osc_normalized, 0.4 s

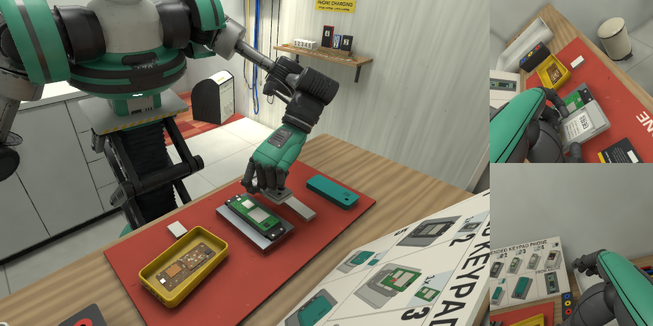R 406 -345 274, 51 66 -55, 86 -39 33, 96, tips 15 -12 123, 21 106 124, 4 106 125, -13 107 122, -28 104 102. L 527 70 56, -1 1 -100, -7 100 1, 25, tips 17 -20 107, 17 -74 107, 6 -45 63, -10 -43 56, -21 -42 51. Base. Camera 871 -253 425, -66 51 -55, 61 79 0

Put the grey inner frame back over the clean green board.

[0.000, 0.000, 0.000, 0.000, 0.000, 0.000, -1.00, 0.000, 0.000, 0.000, 0.000, 0.000, 0.000, 0.000, 0.000, 0.000, 0.000, 0.000, 0.000, 0.000, 0.000, 0.000, 0.130, -0.280, -0.026, 0.011, 0.000, -0.002, 0.81, 0.000, 0.000, 0.000, 0.000, 0.000, 0.000, 0.000, 0.000, 0.000, 0.000, 0.000, 0.000, 0.000, 0.000, 0.000, 0.000, 0.000, 0.000]
